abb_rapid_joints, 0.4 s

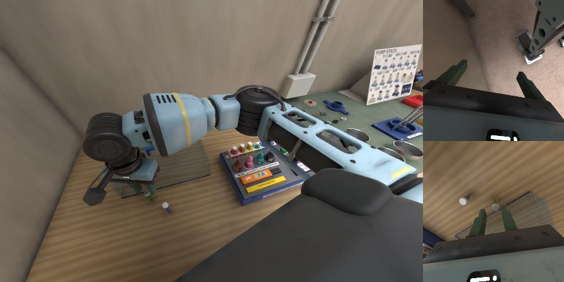R joints 117 8 -88 93 87 -91 118, 456 40 878, -1 1 -100, 54 84 0, 32. L joints -16 8 -6 66 -55 0 -156, 1 290 350, 33 -2 -94, -63 -75 -21, 110. Torso joints 365. Base. Camera 200 -39 1268, 62 -33 -71, -48 -88 0
T_ROB_R: MoveAbsJ [116.8,7.5,-88.1,93.3,87.4,-91.1,118.4], vmax, fine, tool0;
T_ROB_R: g_MoveTo 32.3;
T_ROB_L: MoveAbsJ [-15.8,8.4,-5.5,66.0,-55.2,-0.4,-156.3], vmax, fine, tool0;
T_ROB_L: g_MoveTo 110.0;
Set_torso [365.5];
Set_base [0.0,0.0,0.0];

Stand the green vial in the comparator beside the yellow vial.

T_ROB_R: MoveAbsJ [116.7,7.4,-88.2,92.9,87.2,-90.9,118.3], vmax, fine, tool0;
Set_base [0.0,-0.1,0.0];
